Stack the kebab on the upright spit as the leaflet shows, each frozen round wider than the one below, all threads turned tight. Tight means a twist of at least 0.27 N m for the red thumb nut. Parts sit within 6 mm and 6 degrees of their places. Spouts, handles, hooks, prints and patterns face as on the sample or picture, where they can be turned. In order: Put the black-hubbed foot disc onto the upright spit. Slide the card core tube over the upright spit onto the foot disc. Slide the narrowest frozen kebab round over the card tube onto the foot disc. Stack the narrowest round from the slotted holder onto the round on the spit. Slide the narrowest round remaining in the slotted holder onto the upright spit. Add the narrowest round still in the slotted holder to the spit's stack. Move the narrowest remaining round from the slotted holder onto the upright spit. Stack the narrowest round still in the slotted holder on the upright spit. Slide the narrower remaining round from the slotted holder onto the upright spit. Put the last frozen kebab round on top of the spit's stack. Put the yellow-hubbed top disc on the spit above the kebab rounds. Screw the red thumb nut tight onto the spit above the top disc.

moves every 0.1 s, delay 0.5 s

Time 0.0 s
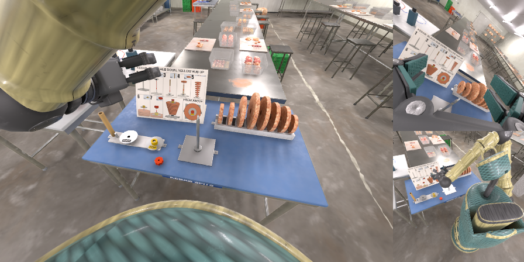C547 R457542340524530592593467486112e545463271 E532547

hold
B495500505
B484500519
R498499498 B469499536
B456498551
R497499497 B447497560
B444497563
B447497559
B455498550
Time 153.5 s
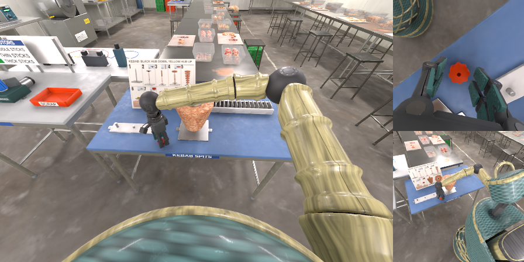C547 R451646370500600500443500582056e567562357 E506547

R500500500500500500460
hold
hold
hold
R500500500500500500460
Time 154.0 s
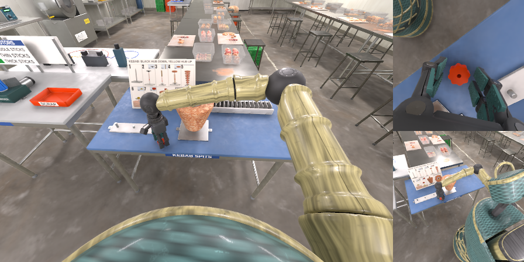C547 R451646370500600500443500582056e567562357 E506547

R500500500500500500490
R500500500500500500490
R500500500500500500490
hold
hold
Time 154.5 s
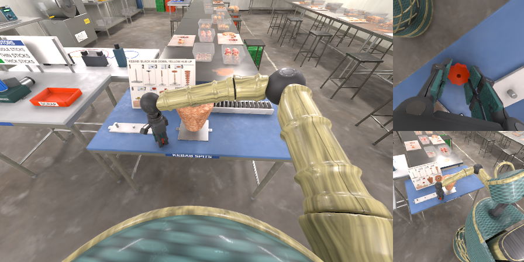C547 R451646370500600500443500582036e567562357 E506547

R500498500
R500488500501498500500e503495499
R501475500501495500500e505488498
R503461501502489499500e505480497
R505453502503484499500
R507448504504482499500
R510446505503482499500
R513446507502482498500
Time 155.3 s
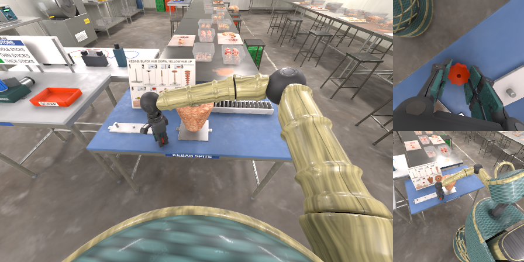C547 R451644370500600500442500581036e568561357 E506547

R516448509502482498500
R520452512502482498500
R526456515501481498500e523486491
R532463519500481499500
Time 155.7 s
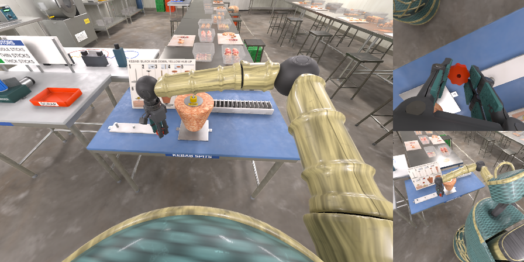C547 R453625371500600505426497567036e571551355 E506547

R538469523499481499500
R542476526498482498500
R544482527497483498500
R542490526496482499500
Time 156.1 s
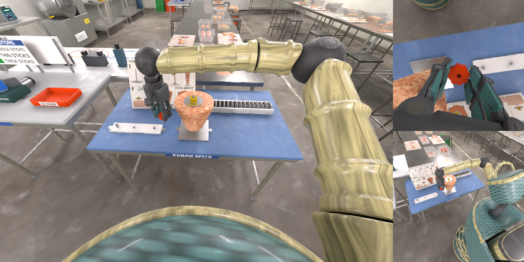C547 R460603375501600509411497545036e578539351 E506547

R539494524496483499500
R526499516496486500500
R513501507497490500500
R503502502498495499500
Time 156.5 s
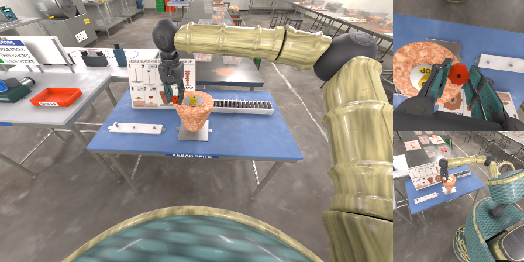C547 R476589385500600508402499518036e591537347 E506547

R500500501
hold
hold
R499502500
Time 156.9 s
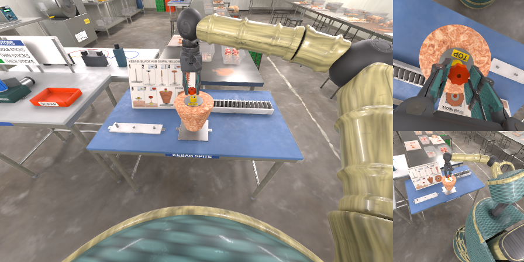C547 R492586395499600502400500494036e601540344 E506547

R498504501501500501500
R499506501
R500507500500500500500
R500507499
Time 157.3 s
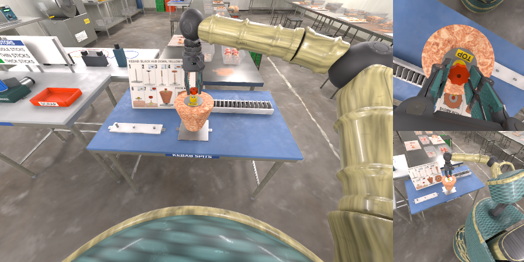C547 R493586395500600500401500489036e601541344 E506547

R499507500
R500505500
hold
hold
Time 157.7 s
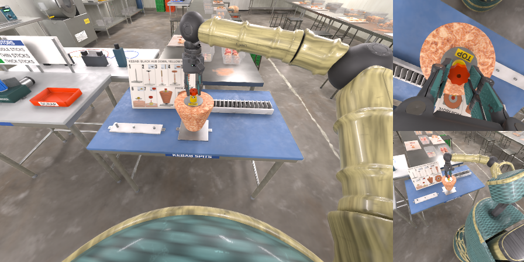C547 R493588396500600500401500489036e601542344 E506547

R500501499500522499500e499499500
R500501499500544499500
R500501499499552499500
R499501500499553499500
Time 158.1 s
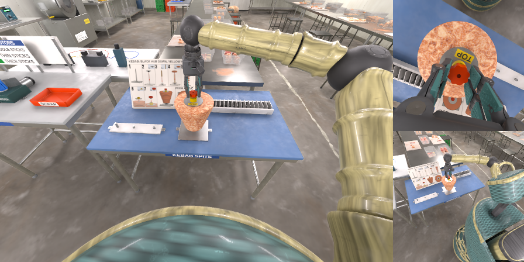C547 R492590396499600501401500489036e601543344 E506547

R499501500499553499500
R499501500499553499500e497490498
R499501500499553500500
R498501500499553500500
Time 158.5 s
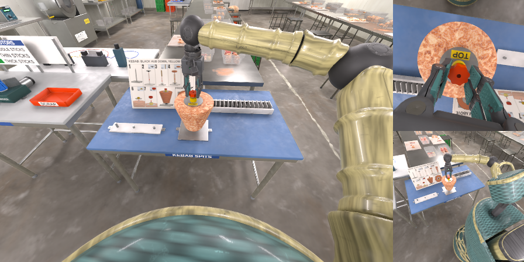C547 R493590396499600501405499530036e601542344 E506547

R498501501499553500500
R498501501499553500500
R498501502499553500500e495487497
R498501502499553500500
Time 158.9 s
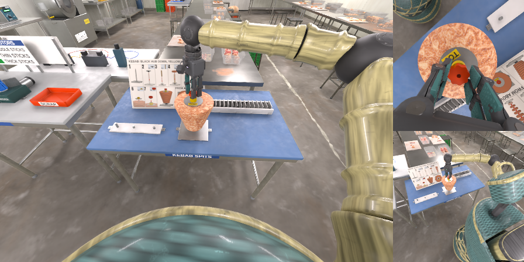C547 R493590396499600501454499589036e601536343 E506547

R498501502499553500500
R498501503499553501500
R498501503499553501500
R499501503499553501500e495486495
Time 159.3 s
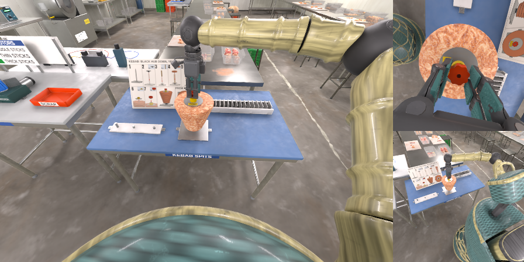C547 R493590395500600501530499595036e600529341 E506547

R499501503499553501500
R499501504500553501500
R500501504500553501500
R500501504500554501500e493484493
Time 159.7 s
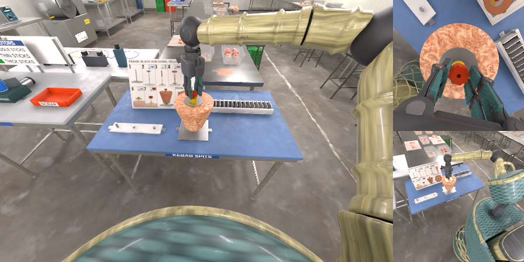C547 R493590395500600501589499546036e598522339 E506547

R500501504500554501500e493483493
R501500503500553501500e491481492
R501500503501553501500
R501500503501553500500
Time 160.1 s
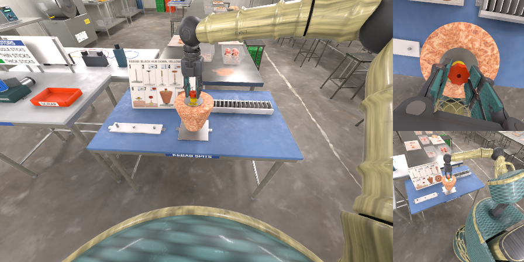C547 R492590395501600500595499469036e595514336 E506547

R501500503501553500500
R501500502501551500500
R501500502501541500500
R501500501501529500500e485482489
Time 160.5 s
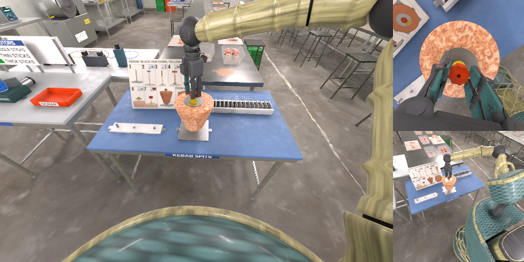C547 R492591395500600500545500411036e591506332 E506547

R500500501500523500500e465465478
R500500501500522500500e442450467
R500500501501519500500e440456467
R501500501501511500500
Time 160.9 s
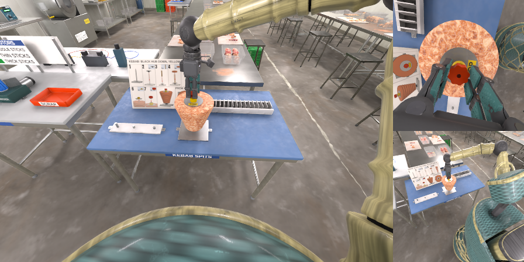C547 R492591395500600500471500404036e584497327 E506547

hold
hold
R501500500500500500500
hold
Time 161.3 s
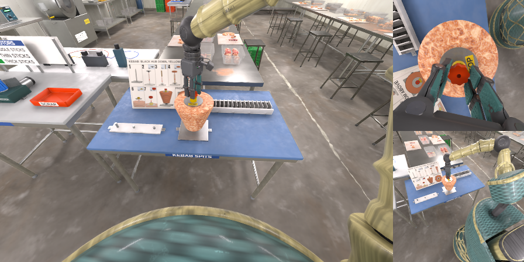C547 R492591396500600500440499420036e570483319 E506547

hold
R500500500
hold
hold
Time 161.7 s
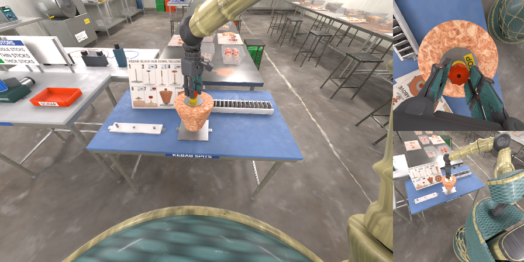C547 R492591395500600500435500424036e561477314 E506547

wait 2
R500500500501477500513
R501500501501454500500
R501500501500445500500
R500500501500444500500
R499500500500444500500
R500500499500445500500
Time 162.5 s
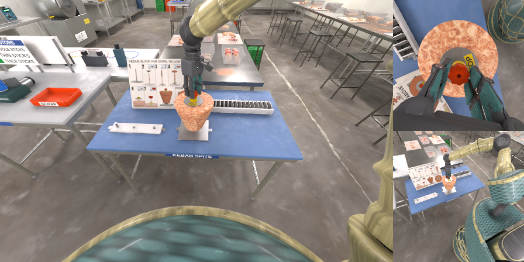C547 R492591395500600500438500422036e561477314 E506547

R501501499500445500500
R500501500500445500500
R499500500500445500500
R499500500500445501500
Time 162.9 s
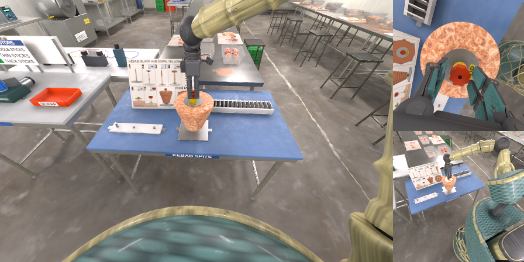C547 R492591396500600500515500401049e574486321 E506547

R500500500500445501500
R500501500500444500500
R500501499500444500500
R499501499500445500500
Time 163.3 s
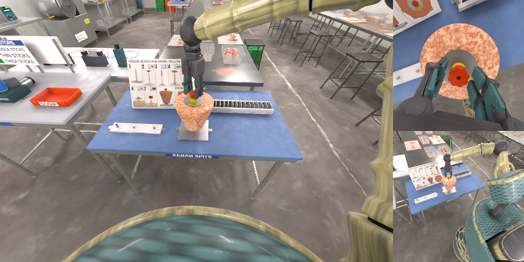C547 R492591396500600501583500444049e584496327 E506547

R500500500500446500500
R500500500500447500500
R500500500500448500500
R499500500500448500500
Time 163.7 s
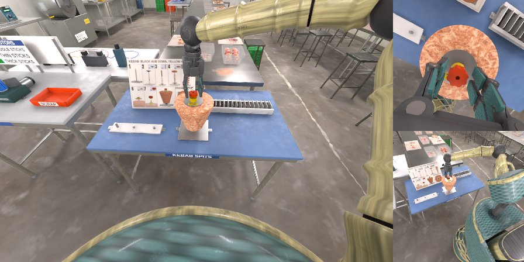C547 R492591396500600501597500524049e592507332 E506547

R499500500500447500500
R500501500500447500500
R501500500500447500500
R500500499500447500500
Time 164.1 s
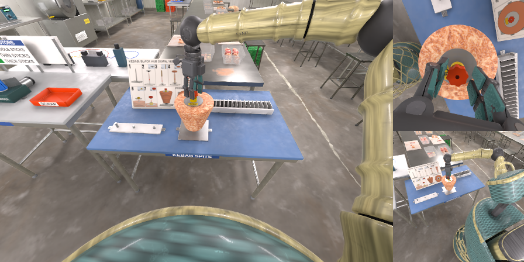C547 R493591396500600500550500587049e596516336 E506547

R499500500500448500500
R499501500500448500500
R500500500500447500500
R500500499500447500500
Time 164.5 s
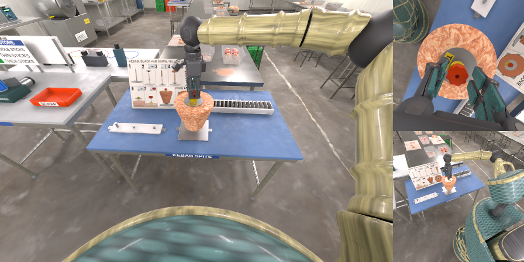C547 R493591396500600500474499597049e598524339 E506547

R499500499500447500500
R499501500500447500500
R500500500500447500500
R500500500500448500500
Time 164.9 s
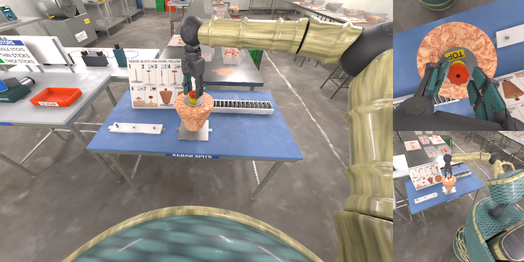C547 R493591396500600500413500550049e600531341 E506547

R500500500500454500500
R499500500500473500500
hold
hold
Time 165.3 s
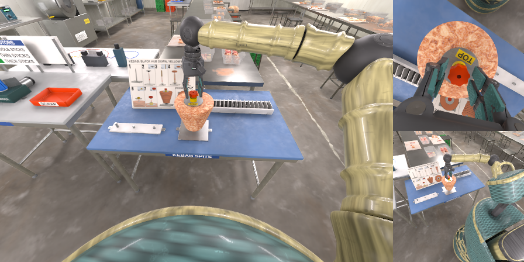C547 R493591396500600500404500473049e601536343 E506547

R500500500500522500460e501498499
R500500500500544500460
R500499499500553500460
R501499500500553499490
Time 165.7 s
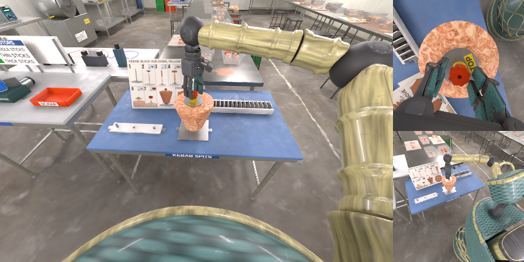C547 R492591396500600500431500427049e601540344 E506547

R500499500500553499490
R500499500500553499490e497488497
R500499500500553499500
R499499500499552499500
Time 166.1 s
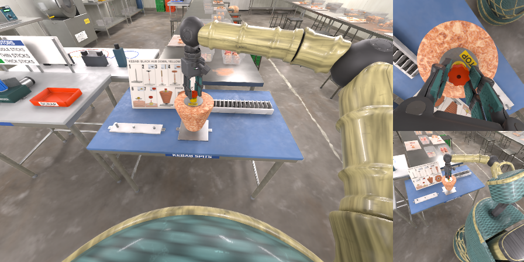C547 R492591396500600500408500462036e601539344 E506547

R499499500499553499500
R499499500499553499500
R499499500499553499500
R499498501499553500500
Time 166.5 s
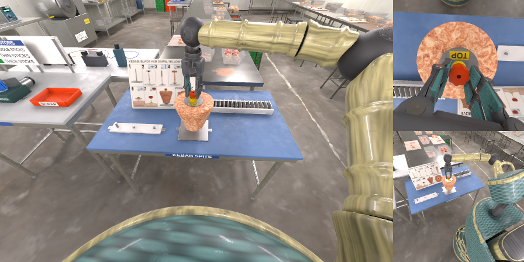C547 R493591396499600501408499539035e601533342 E506547

R498498501499553500500
R498498502499553500500
R498498502499553500500e492485495
R498498502499553500500
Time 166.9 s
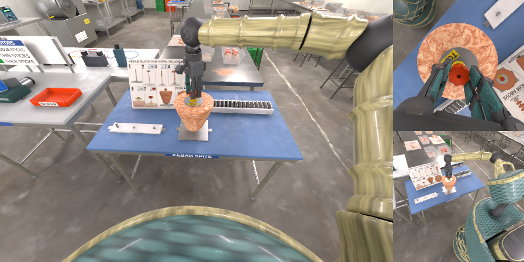C547 R493591395499600501463499593035e599527340 E506547

R498498503499553500500
R499498503500554501500
R499498503500555501500
R499498503500555501500
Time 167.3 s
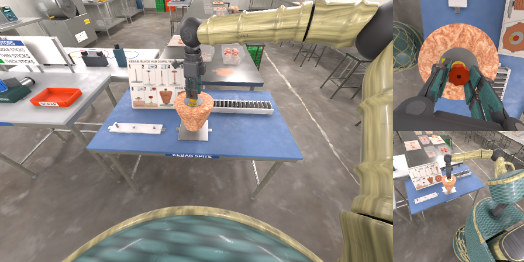C547 R493591395500600501540499592035e597518337 E506547

R499498503501556501500
R499498503501556500500
R500498503501556500500
R500497503501556500500
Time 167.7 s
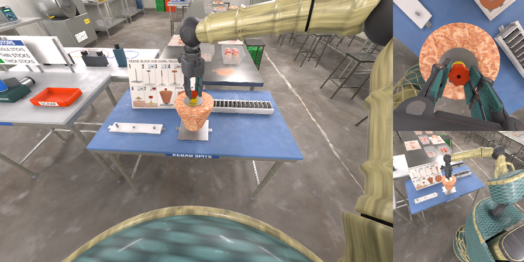C547 R493591395501600500594499535035e593510334 E506547

R500497503501555500500
R501497503501555499500
R501497503501556499500
R501497503501556499500
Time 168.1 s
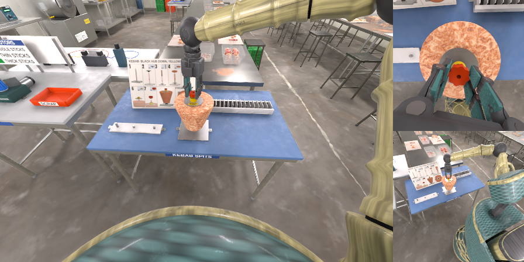C547 R492591395500600499589500455035e587501330 E506547

R501497502500554499500
R501497502500552499500
R500497502500547499500e464477483
R500496502500530499500
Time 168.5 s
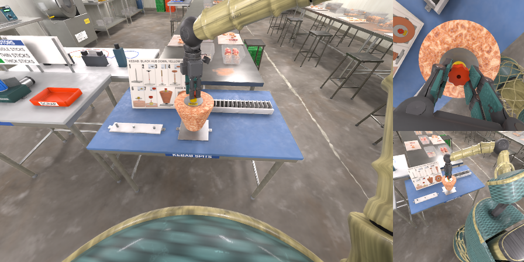C547 R492591395499600499527500404035e580491324 E506547

R500496501500512499500
hold
hold
R500499500500500500500
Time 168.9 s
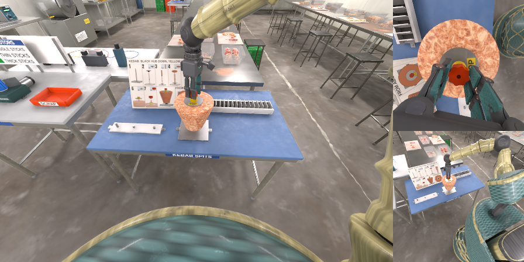C547 R492591395499600500450500413035e568481317 E506547

hold
hold
hold
R500498500500476499514
R500497501500453499500
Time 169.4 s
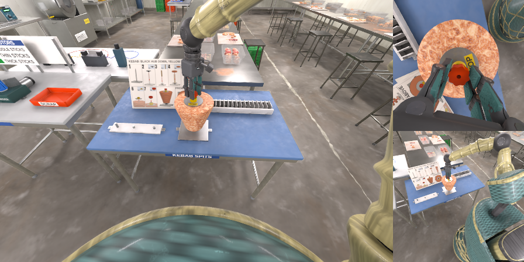C547 R492592395499600501435500424035e562477314 E506547

R500497501500444500500
R500499500500444500500
R500501500500444500500
R500501500500445500500
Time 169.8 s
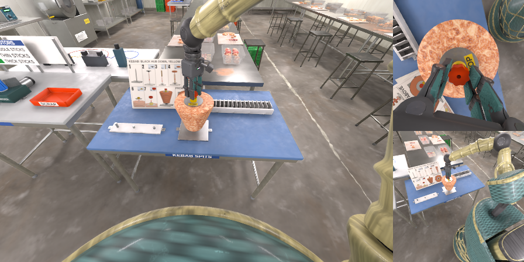C547 R492592395499600501438500422035e562477314 E506547

R500500500500445500500
R500500499500445500500
R500500500500445500500
R500501500500445500500
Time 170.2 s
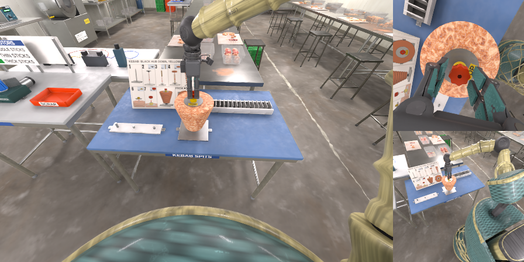C547 R492591396500600500515500401050e574486321 E506547

R499500500500445501500
R499500499500445501500
R500500500500445500500
R500501500500445500500
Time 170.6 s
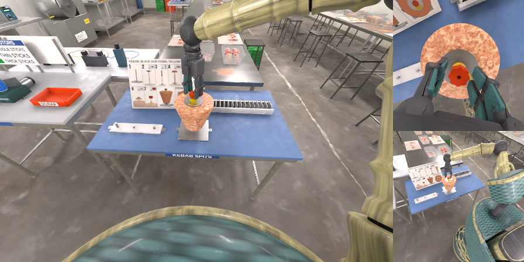C547 R493591395500600500583500444050e585497327 E506547

R499501500500446500500
R500500499500446500500
R500500499500447500500
R499500500500447500500
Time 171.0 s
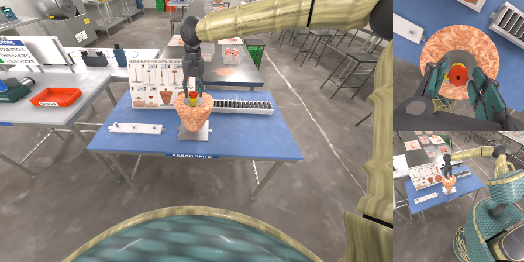C547 R492591396500600500597500523050e592507332 E506547

R500500500500448500500
R500500500500447500500
R500500500500447500500
R499501500500448500500
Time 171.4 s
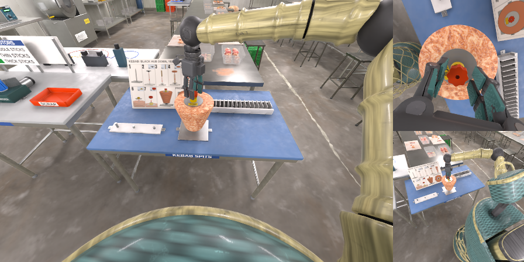C547 R492591396500600500550500587050e596516336 E506547

R500500500500448500500
R500500499500447500500
R500500499500447500500
R499501500500448500500
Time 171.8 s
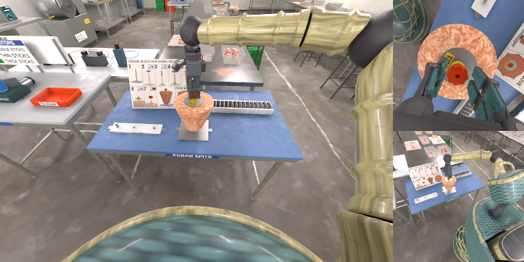C547 R492591396500600501473499596050e598524339 E506547

R499500500500447500500
R499500500500447500500
R500500500500447500500
R500500500500447500500
